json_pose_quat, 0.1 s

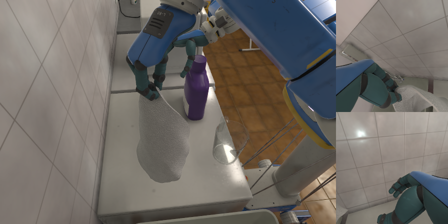R 585 -68 368, 41 58 -71, 82 -57 0, 54, tips 15 13 125, 21 81 126, 4 82 125. L 653 164 505, 0 0 -100, -67 -75 0, 1, tips 15 -33 125, 21 -48 125, 6 -50 125. Base. Camera 653 447 763, -7 -66 -75, -99 10 0
{"right": {"position": [0.585, -0.068, 0.368], "rotation": [0.177, -0.819, -0.426, -0.341], "gripper": 0.054, "thumb": [0.015, 0.013, 0.125], "index": [0.021, 0.081, 0.126], "middle": [0.004, 0.082, 0.125]}, "left": {"position": [0.653, 0.164, 0.505], "rotation": [0.002, -0.934, 0.357, 0.000], "gripper": 0.001, "thumb": [0.015, -0.033, 0.125], "index": [0.021, -0.048, 0.125], "middle": [0.006, -0.050, 0.125]}, "base": [0.000, 0.000, 0.000]}

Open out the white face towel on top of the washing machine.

{"right": {"position": [0.584, -0.060, 0.367], "rotation": [0.167, -0.825, -0.414, -0.348], "thumb": [0.015, 0.012, 0.125], "index": [0.021, 0.082, 0.126]}, "left": {"gripper": 0.000, "thumb": [0.019, -0.068, 0.109], "index": [0.018, -0.026, 0.113], "middle": [0.005, -0.038, 0.119]}}
